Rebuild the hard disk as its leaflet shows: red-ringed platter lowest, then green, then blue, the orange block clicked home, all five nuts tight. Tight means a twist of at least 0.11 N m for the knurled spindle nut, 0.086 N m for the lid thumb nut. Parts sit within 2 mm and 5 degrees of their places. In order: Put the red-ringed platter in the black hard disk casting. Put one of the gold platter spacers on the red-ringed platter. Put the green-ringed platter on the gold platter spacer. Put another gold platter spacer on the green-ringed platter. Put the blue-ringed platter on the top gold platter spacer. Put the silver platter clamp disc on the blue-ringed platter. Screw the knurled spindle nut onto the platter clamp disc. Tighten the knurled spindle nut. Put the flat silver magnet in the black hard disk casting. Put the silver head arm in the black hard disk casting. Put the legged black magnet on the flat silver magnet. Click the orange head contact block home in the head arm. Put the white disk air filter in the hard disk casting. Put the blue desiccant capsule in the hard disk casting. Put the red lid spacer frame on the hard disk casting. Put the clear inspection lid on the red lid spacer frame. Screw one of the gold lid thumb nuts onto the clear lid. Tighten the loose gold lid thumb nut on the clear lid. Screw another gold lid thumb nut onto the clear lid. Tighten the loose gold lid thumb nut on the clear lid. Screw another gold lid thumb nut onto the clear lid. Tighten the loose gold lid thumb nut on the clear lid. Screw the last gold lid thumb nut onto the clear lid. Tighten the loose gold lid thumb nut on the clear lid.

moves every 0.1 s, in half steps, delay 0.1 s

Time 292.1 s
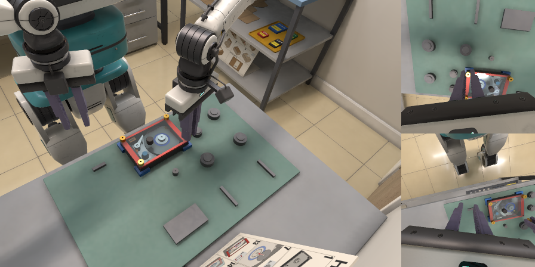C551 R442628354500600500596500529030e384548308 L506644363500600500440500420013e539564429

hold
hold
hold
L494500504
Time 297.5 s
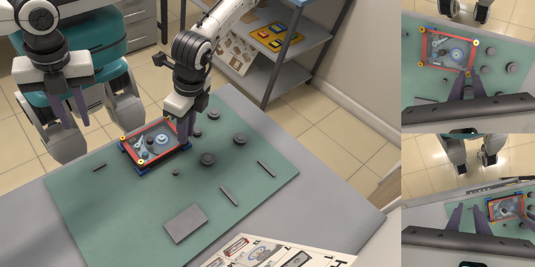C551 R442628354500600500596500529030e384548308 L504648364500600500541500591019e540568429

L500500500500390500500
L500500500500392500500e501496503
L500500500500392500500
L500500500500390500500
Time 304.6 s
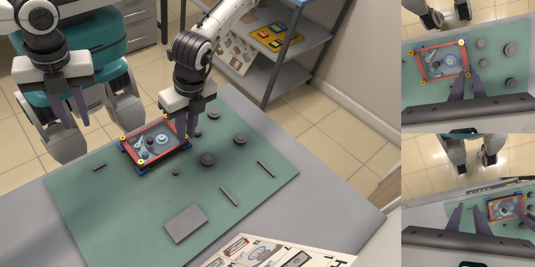C551 R442628354500600500596500529030e384548308 L504648364500600500574500567019e540568429

L500500500500390500500
L500500500500390500500
L498500499500392500500e501496503
L500500500500392500500
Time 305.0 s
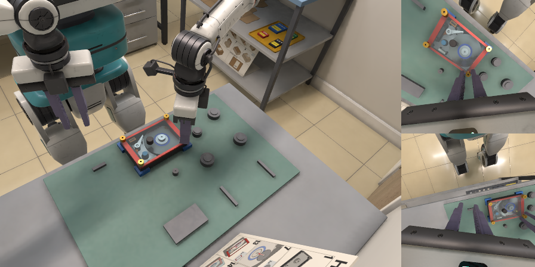C551 R442628355500600500596500529030e384548308 L504648364500600500490500600019e540567429

L500500500500390500500
L500500500500390500500e501496503
L500500500500390500500
L498500499500390500500
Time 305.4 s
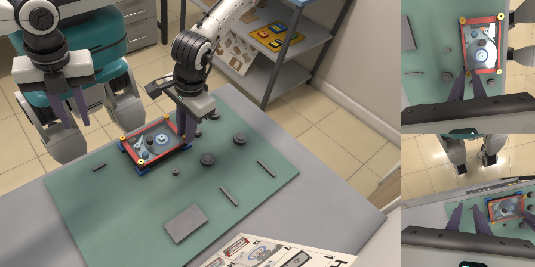C551 R442628355500600500596500529030e384548308 L504648364500600500426500568019e540567429

L500500500500390500500e500498500
L500500500500390500500
L500500500499390502500e501496503
L500500500499392502500
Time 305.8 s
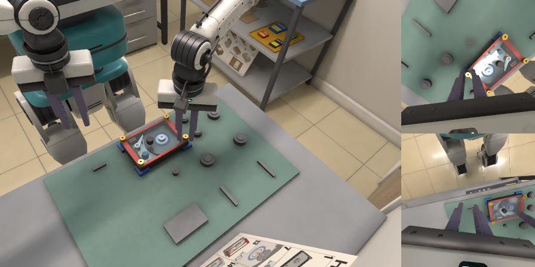C551 R442628354500600500596500529030e384548308 L504648364500600500400500491019e540566429

L500500500500392500500
L500500500500390500500e500498500
L501500498500390500500
L500500500500390500500e501494503
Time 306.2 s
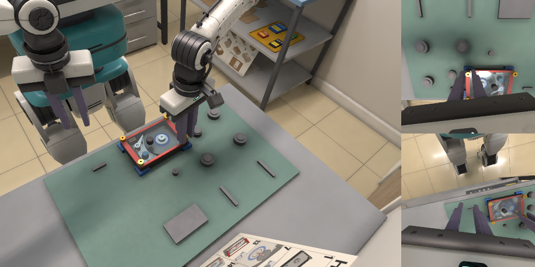C551 R442628354500600500596500529030e384547308 L504648364500600500440500420019e540566429

L500500500500390500500
L500500500500390500500
L500500500499390502500e499494502
L500500500497390501500
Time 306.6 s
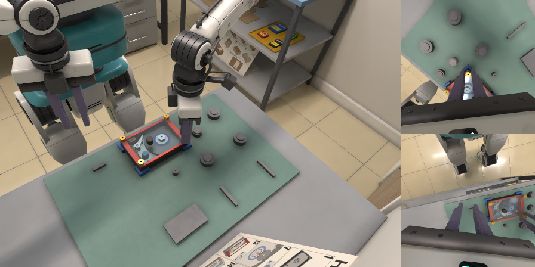C551 R442628355500600500596500529030e384547308 L504648364500600500519500402019e539566428

L499498502500398500500
L500498500500438500500
L500502500500478500500
hold
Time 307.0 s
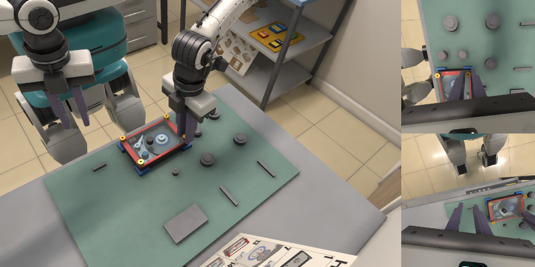C551 R442628354500600500596500529030e384548308 L504648364500600500571500429019e539565429

L500500500500502500481
hold
L500500500500500500500
hold
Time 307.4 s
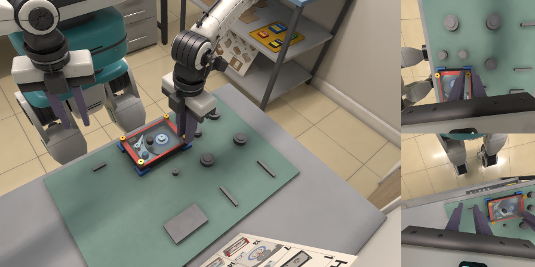C551 R442628355500600500596500529030e384548308 L504648364500600500571500429016e539565429

hold
L500500500
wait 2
L500500500500546500500
L500500500500592500500e500496500
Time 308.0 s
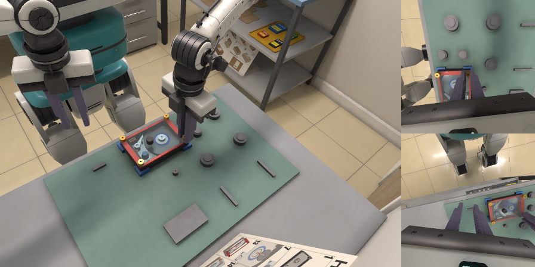C551 R442628355500600500596500529030e384548308 L504648364500600499567500426013e539565429

L500500500500608500500
L500500500500610500500
L500500500500610500500
L500500500501610498500e499500497
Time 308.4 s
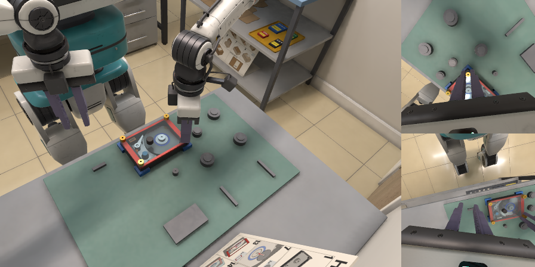C551 R442628355500600500596500529030e384548308 L504648364500600499492499400013e540565429

L500500500501610498500
L500500500500610500500
L500500500500610500500e500500500
L500500500500610500500
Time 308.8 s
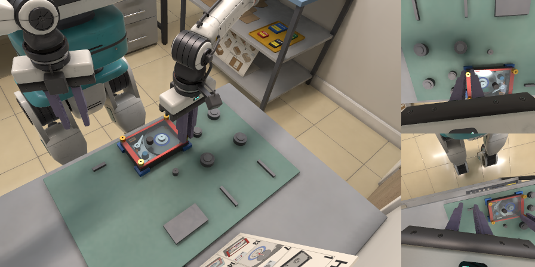C551 R442628355500600500596500529030e384548308 L504648364500600500421499439013e540566429

L500500500500610500500
L500500500501610498500e499502497
L500500500501608498500
L500500500500608500500e500500500
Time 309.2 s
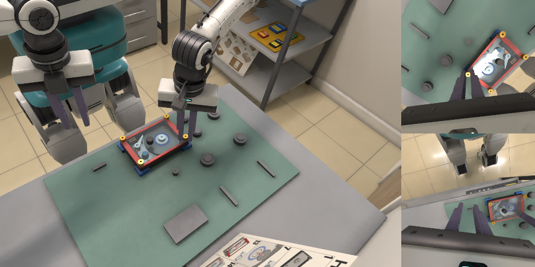C551 R442628355500600500596500529030e384548308 L504648364500600500404500527013e540567429

L500500500500610500500
L500500500500610500500e500500500
L500500500500610500500
L498500499500610500500
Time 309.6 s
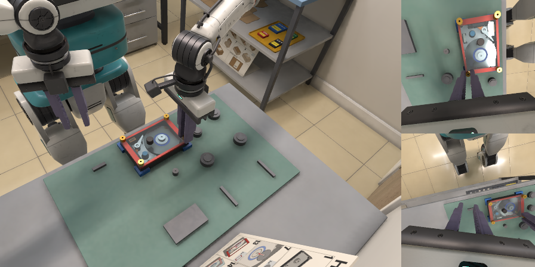C551 R442628354500600500596500529030e384548308 L504648364500600500447500585013e540567429

L498500499500610500500e500500500
L500500500500610500500
L500500500500610500500e501496503
L500500500500610500500
